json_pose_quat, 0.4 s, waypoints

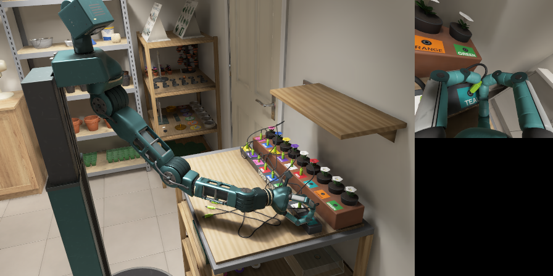R 681 -402 86, 79 -58 -22, -58 -81 4, 4, tips 0 -15 136, 5 3 135, -9 5 135. Base. Camera 115 -1185 808, 23 87 -43, 96 -28 -5
{"arm": {"position": [0.681, -0.402, 0.086], "rotation": [0.208, 0.747, -0.227, 0.589], "gripper": 0.004, "thumb": [0.000, -0.015, 0.136], "index": [0.005, 0.003, 0.135], "middle": [-0.009, 0.005, 0.135]}, "base": [0.000, 0.000, 0.000]}

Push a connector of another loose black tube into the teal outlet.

{"arm": {"position": [0.682, -0.404, 0.077], "gripper": 0.000, "thumb": [0.000, -0.010, 0.133], "index": [0.000, 0.000, 0.131], "middle": [-0.004, 0.002, 0.132]}}
